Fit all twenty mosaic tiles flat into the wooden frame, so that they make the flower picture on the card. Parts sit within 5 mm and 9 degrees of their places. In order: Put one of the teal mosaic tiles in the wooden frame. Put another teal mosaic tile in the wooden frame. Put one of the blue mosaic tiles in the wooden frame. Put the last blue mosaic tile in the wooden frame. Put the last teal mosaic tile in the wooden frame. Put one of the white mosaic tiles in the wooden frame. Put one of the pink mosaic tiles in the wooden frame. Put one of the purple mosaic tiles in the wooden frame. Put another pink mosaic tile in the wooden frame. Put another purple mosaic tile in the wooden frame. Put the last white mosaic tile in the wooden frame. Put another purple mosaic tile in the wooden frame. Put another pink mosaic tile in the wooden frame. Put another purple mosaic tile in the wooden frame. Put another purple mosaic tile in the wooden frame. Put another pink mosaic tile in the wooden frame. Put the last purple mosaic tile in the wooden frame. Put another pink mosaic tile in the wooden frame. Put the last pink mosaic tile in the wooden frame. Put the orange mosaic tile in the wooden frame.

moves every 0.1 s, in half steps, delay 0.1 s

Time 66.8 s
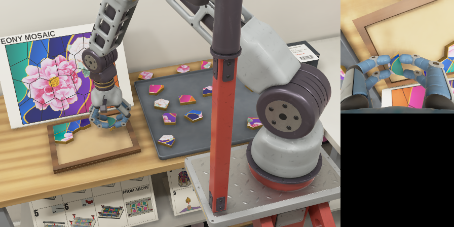C539 R446715502500600500400500496016t518480630i518512630m482520630r482477631e492574472

R413502466500498500500
R416504462500498500500i500493497r500511495
R418504457500496500500
R422504455
R427506453499498503500
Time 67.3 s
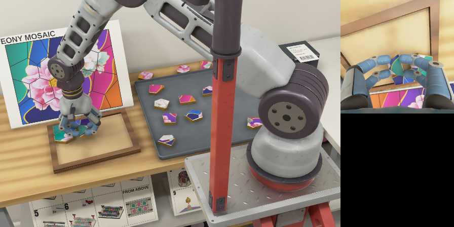C539 R424715493501600500400501493016t518480630i518512630m482520630r482477631e481582465

R441506458499498503500i500493496r500511494
R454506465
R472504480500498500500
R484502489
R494500496
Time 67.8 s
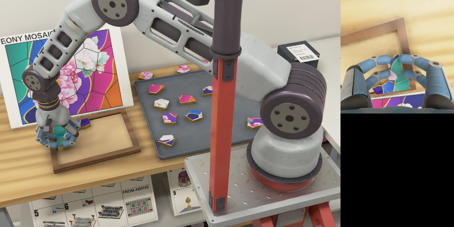C539 R410717483500600500400500491016t518480630i518512630m482520630r482477631e475588459

hold
R500500500
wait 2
R498502501
R497506499502502499500
R497508499
